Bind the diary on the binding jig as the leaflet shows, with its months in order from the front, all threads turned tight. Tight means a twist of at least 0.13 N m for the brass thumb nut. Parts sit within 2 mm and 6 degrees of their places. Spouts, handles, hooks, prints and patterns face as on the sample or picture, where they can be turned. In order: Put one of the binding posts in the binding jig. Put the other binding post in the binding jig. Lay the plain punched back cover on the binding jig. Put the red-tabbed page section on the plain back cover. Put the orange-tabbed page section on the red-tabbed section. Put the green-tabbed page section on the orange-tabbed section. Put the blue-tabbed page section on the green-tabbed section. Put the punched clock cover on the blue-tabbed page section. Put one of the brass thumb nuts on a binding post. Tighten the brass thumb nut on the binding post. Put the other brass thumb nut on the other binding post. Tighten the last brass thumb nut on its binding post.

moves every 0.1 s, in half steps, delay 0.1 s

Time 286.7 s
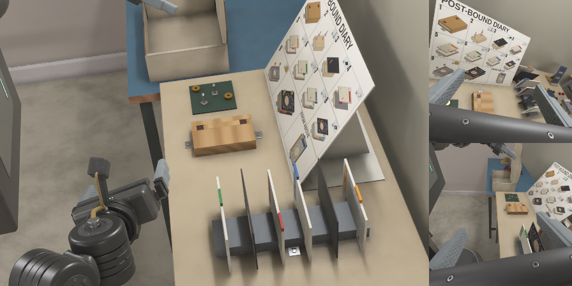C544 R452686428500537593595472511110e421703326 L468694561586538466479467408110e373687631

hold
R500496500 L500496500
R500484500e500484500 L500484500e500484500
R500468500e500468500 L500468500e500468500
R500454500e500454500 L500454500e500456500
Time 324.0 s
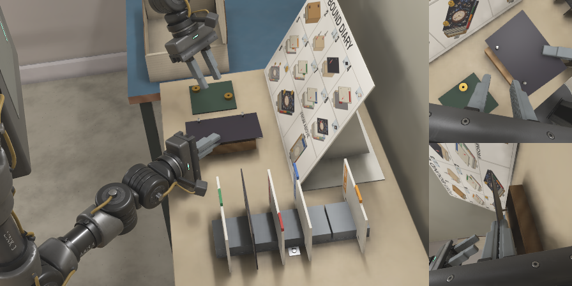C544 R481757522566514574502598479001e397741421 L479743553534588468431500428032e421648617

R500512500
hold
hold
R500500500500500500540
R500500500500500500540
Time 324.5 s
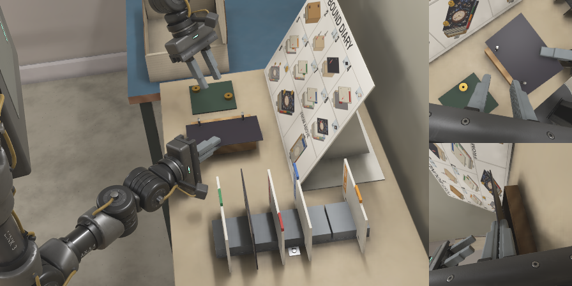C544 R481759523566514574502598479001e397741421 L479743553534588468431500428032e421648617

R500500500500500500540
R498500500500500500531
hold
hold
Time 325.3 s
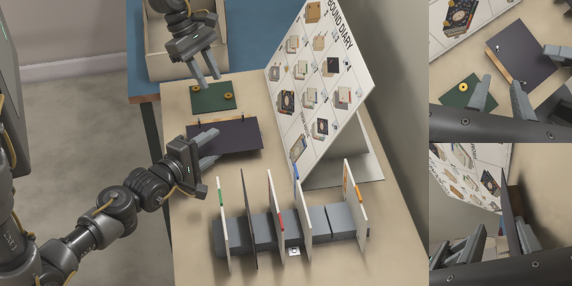C544 R480759522566514574502598479046e397741421 L479743553534588468431500428032e421648617

R502500476
R502500459
R503496449500498500479
R493490447495494495500
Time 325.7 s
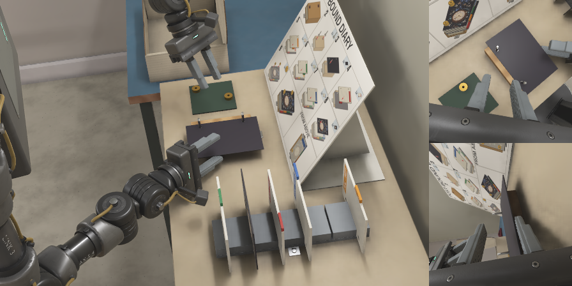C544 R481759515566515574502598478043e397742414 L479743553534588468431500428032e421648617

R484478450492488490500e498498435
R474468458488482484500
R471462461483476479500
R470458463481474477500
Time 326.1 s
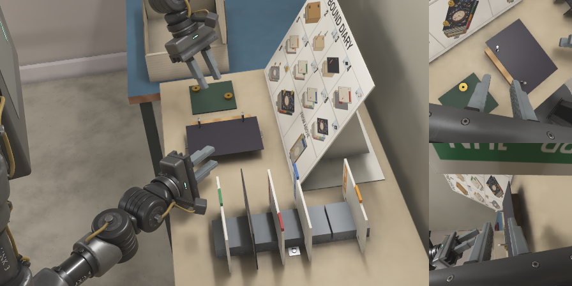C544 R476754506558515580515595471025e398741400 L479743553534588468431500428032e421648617

R476454465481474477500
R482452466483472477500
R490452468483472477500
R495452470481472477500
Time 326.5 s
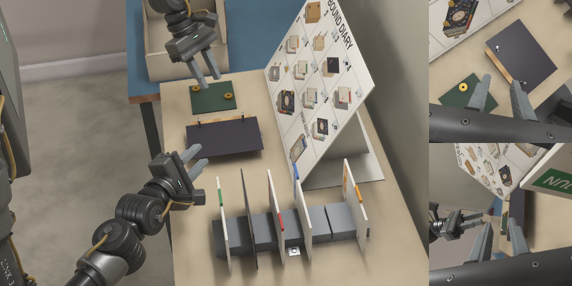C544 R472744499545517588536586464025e408736384 L479743553534588468431500428032e421648617

R497454470481474477500
R504456468481474477500
R508460467481474477500
R517466467481472477500
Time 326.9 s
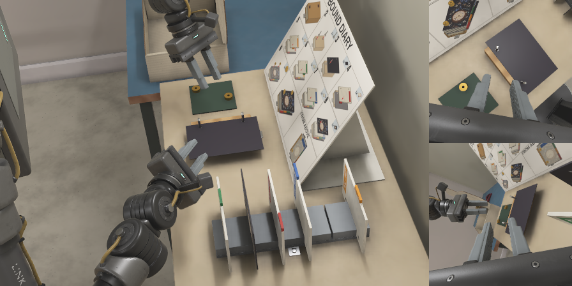C544 R473735493532523592556573462025e423729373 L479743553534588468431500428032e421648617

R523472467481472477500
R529480466481474479500
R534486465483474479500
R541492463483474477500
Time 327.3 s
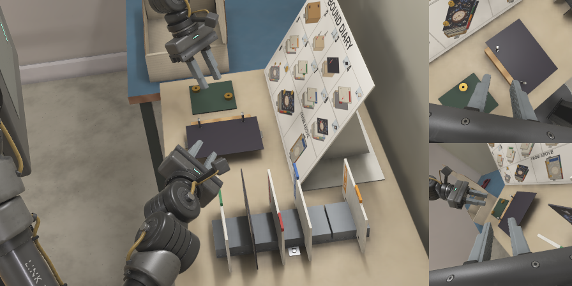C544 R478731487521530593572560464025e435721366 L479743553534588468431500428032e421648617

R543496460481472477500
R545502460481474477500
R549504461481474477500
R549506461481474479500
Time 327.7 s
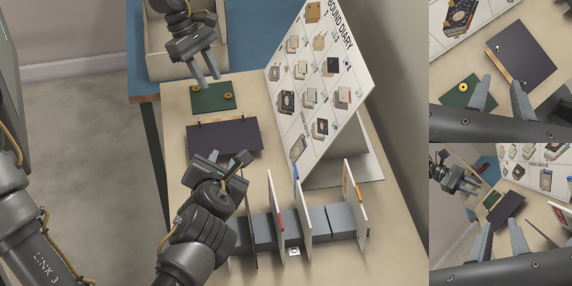C544 R488731478508541591588541474025e451707361 L479743553534588468431500428032e421648617

R549508461479474478500
R549510461479472476500
R549512461481472477500
R547512463481474477500
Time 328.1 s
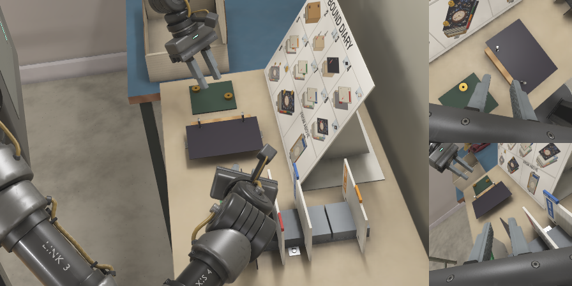C544 R498733470499552585597523488025e461698362 L479743553534588468431500428032e421648617

R544512464481474477500
R541512467481474477500
R537514470481476479500
R531514475482480481500
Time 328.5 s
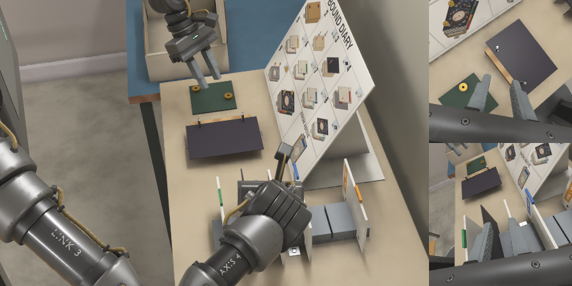C544 R506735464494562578600508502025e467692364 L479743553534588468431500428032e421648617

R526510480487484486500
R514506487494490492500
hold
R500500498498500500500
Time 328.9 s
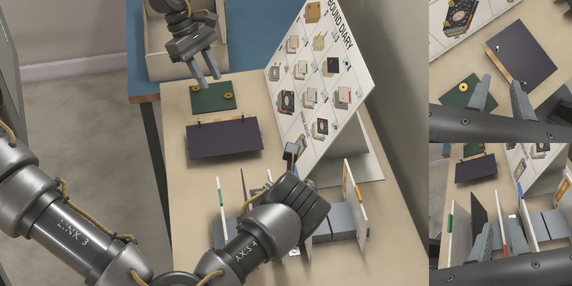C544 R510737460492568573599500511025e472688367 L479743553534588468431500428032e421648617

hold
hold
R498518501
R498536501
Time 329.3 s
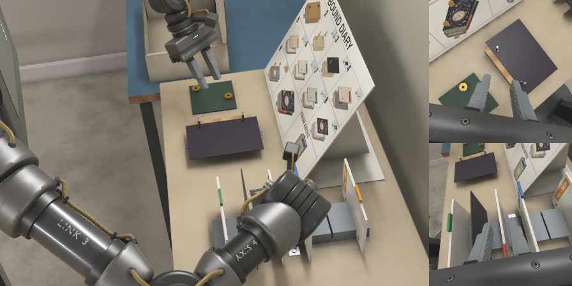C544 R510738460492568573599500511025e472688367 L479743553534588468431500428032e421648617

R498550500
R500548500
R500540500
R500530500
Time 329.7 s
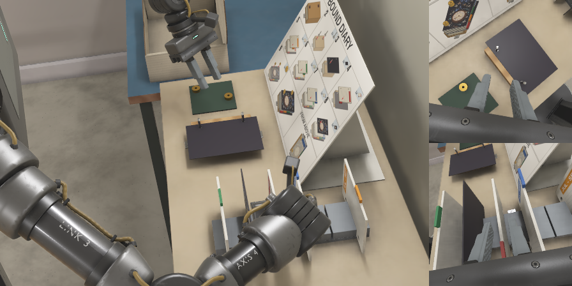C544 R510746460492568573599500511025e471691368 L479743553534588468431500428032e421648617

R500518500
R500512500
hold
hold
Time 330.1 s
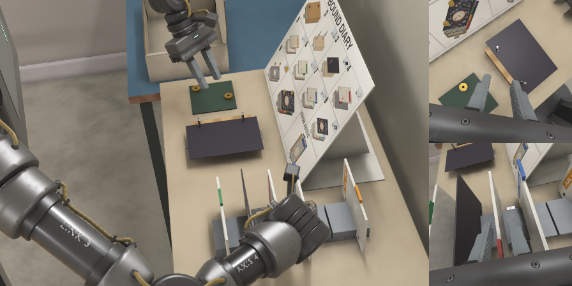C544 R510750460492568573599500511025e470693369 L479743553534588468431500428032e421648617

hold
R500498500500500500475
hold
hold
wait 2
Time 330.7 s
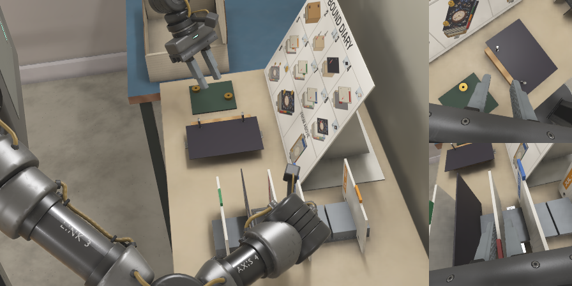C544 R510750460492568573599500511004e470693369 L479743553534588468431500428032e421648617

hold
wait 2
R500488500
R500472500
R500444500
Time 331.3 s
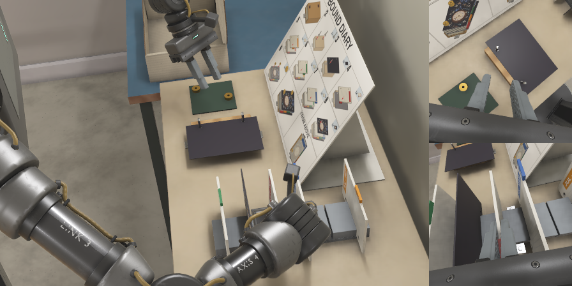C544 R510749460492568573599500511004e470692369 L479743553534588468431500428032e421648617

R498422501502500500500
R498414510505506505500
R495420521510512511500
R494428531514518516500
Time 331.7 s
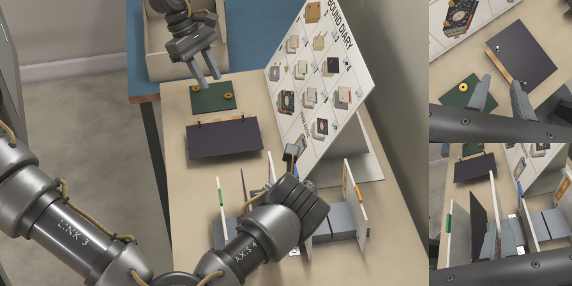C544 R510736461492567573600501509004e472688367 L479743553534588468431500428032e421648617

R494434538517522521500
R491442543521524524500
R488448548521526524500
R483458551521526524500
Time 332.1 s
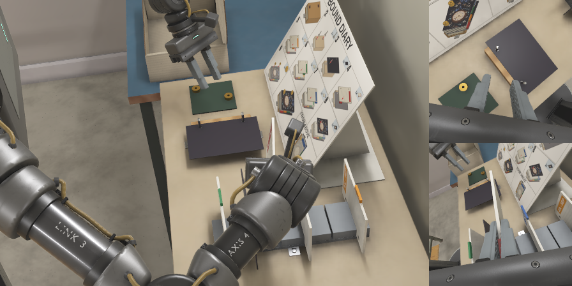C544 R508721469496557582598517494004e470689366 L479743553534588468431500428032e421648617

R480466553521526524500
R474478553521526524500
R470490552519526523500e471556517
R466502553519526523500
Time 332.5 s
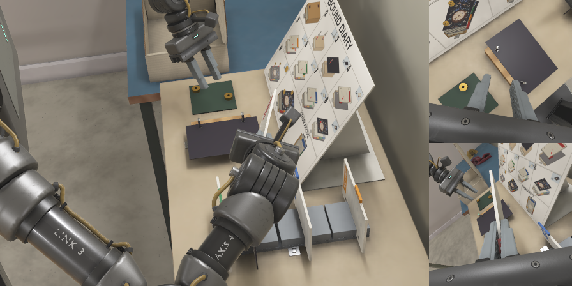C544 R504715480503545589592535479004e466698369 L479743553534588468431500428032e421648617

R464510553521526524500
R464516553521526524500
R461522554521526524500
R459526554519526523500
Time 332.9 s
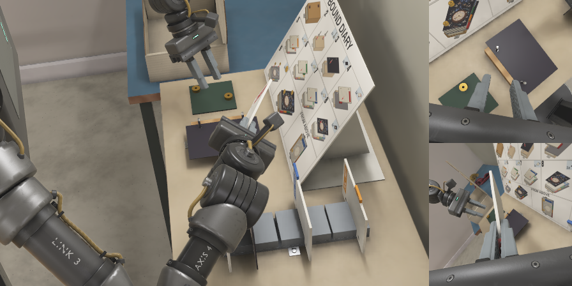C544 R497717491513534593579553470004e457712374 L479743553534588468431500428032e421648617

R460532552519526523500
R460534552521526524500
R460534550521526524500
R460536550519526521500
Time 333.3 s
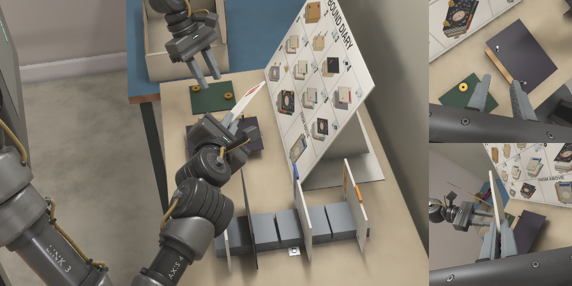C544 R490723500524525594565568465004e447723381 L479743553534588468431500428032e421648617

R462536550519526521500
R465540549519526523500
R467540547519526523500
R470540544519526523500
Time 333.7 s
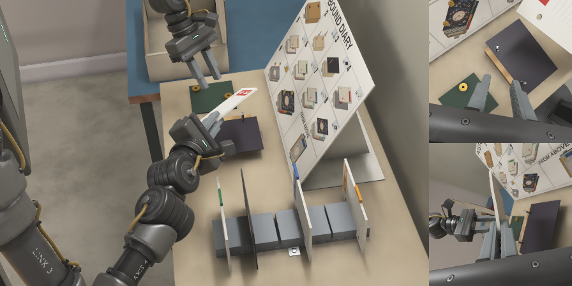C544 R482730510537518591546582465004e427735393 L479743553534588468431500428032e421648617

R474540543519526523500
R482542539521526524500
R489544536521526524500
R500544531519526523500
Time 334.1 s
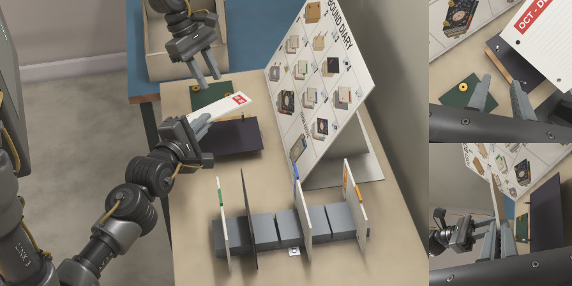C544 R477740520552512584523593472004e404742410 L479743553534588468431500428032e421648617

R510544525519526523500
R519540515515522520500
R521532507512516516500
R514518503506510508500
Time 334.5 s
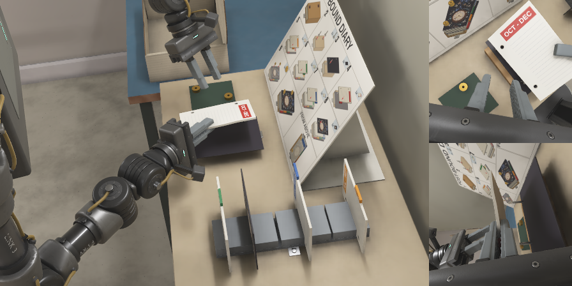C544 R479748524564512576505598481004e397742421 L479743553534588468431500428032e421648617

R506508501
R500500500
hold
hold
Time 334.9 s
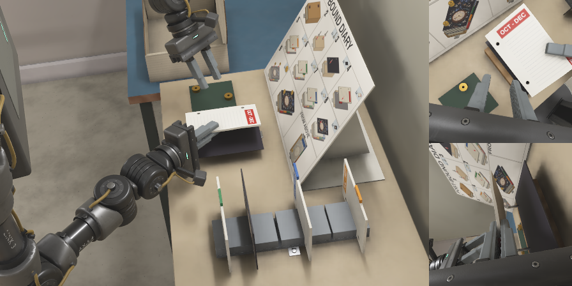C544 R480750525566512574502598482004e396741422 L479743553534588468431500428032e421648617

R498506500
R498512500
R498514500
R500514500
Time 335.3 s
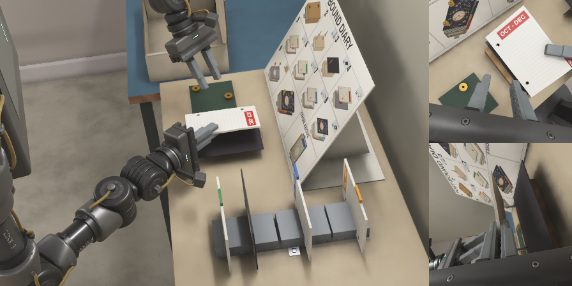C544 R480752525566512575502598482004e396742422 L479743553534588468431500428032e421648617

R500514500
R500516500
R500518500
R500518500
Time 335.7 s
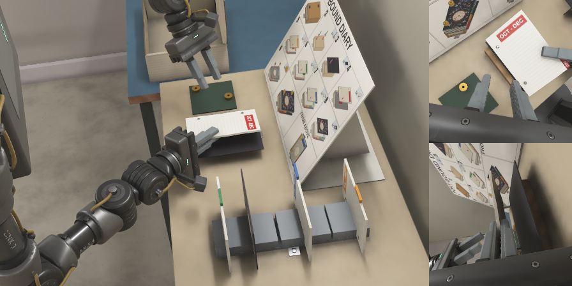C544 R480755525566512575502598482004e397742422 L479743553534588468431500428032e421648617

R500520500
R500518500
hold
hold
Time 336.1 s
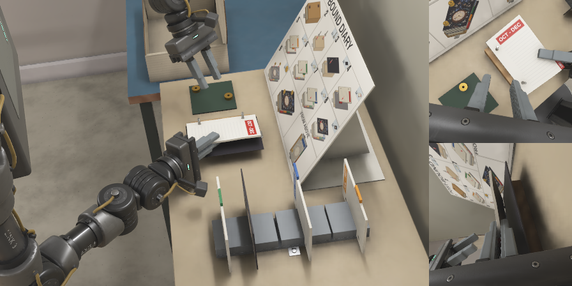C544 R480759525566512575502598482004e397742423 L479743553534588468431500428032e421648617

hold
R500500498500500500510
R500500498500500500505
hold
hold
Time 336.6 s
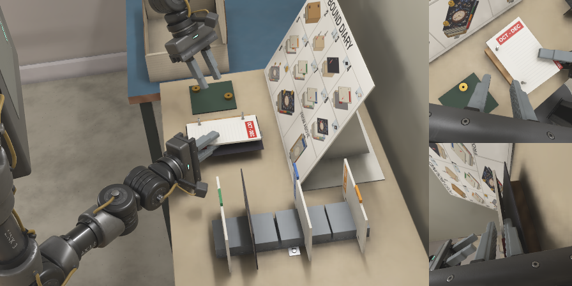C544 R480759525566512575502598482014e397742422 L479743553534588468431500428032e421648617

hold
hold
R500500494
R501500482
R502500468
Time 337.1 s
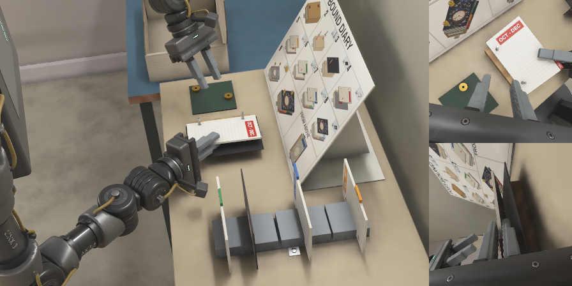C544 R480759524566512575502598482009e397742421 L479743553534588468431500428032e421648617

R504500453e491500463
R497492446499496498516e490500450
R487474445496492493500e494498436
R478458449489484487500
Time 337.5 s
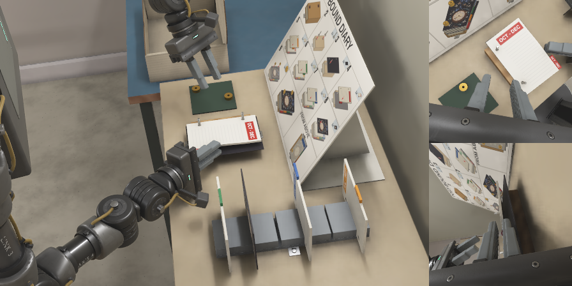C544 R480758515564512576503598481017e396742411 L479743553534588468431500428032e421648617

R473446454484478481500
R477440455481476477500
R484436457482474475500
R496436460481474477500
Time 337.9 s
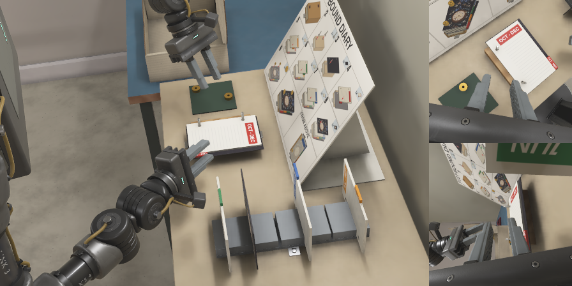C544 R475747505555513583520594472025e402739394 L479743553534588468431500428032e421648617

R506438462481474477500
R518442463481474477500
R528448464481472477500
R540456465481472477500
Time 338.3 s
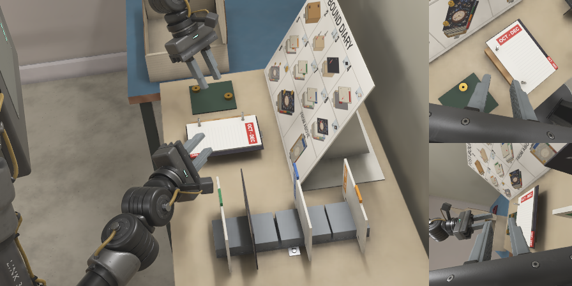C544 R476736498543516589538586466025e414735383 L479743553534588468431500428032e421648617

R548466465481474477500
R556476467482474475500
R562484466481474477500
R569492466481474477500
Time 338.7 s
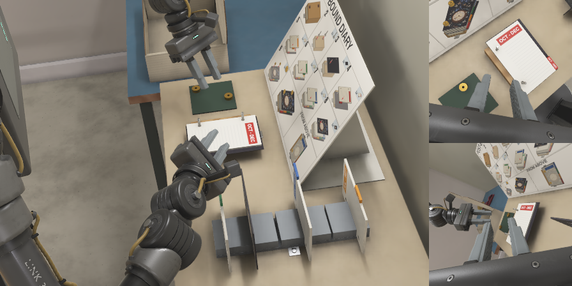C544 R487728490528523593560571465025e439721371 L479743553534588468431500428032e421648617

R573498467479474476500
R574502468479474476500
R576504468481474477500
R579508467481472477500
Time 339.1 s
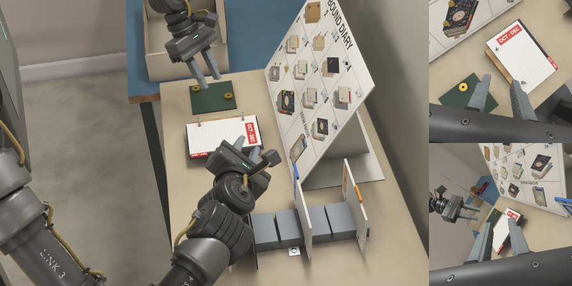C544 R502728484515532593577555469025e455709369 L479743553534588468431500428032e421648617

R578510469479474476500
R578510469479474476500
R578512469479474476500
R580514469481474477500
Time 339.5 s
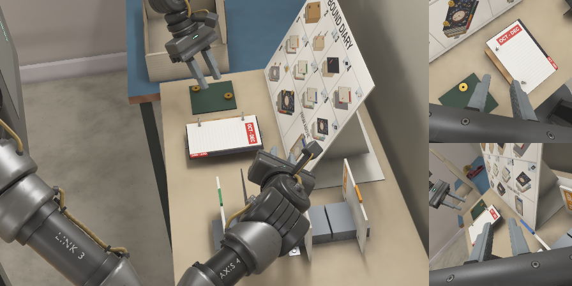C544 R516730478505541591589539477025e466701372 L479743553534588468431500428032e421648617

R578514470481476477500
R576514470479474476500
R574516469477474476500
R570516470479474476500
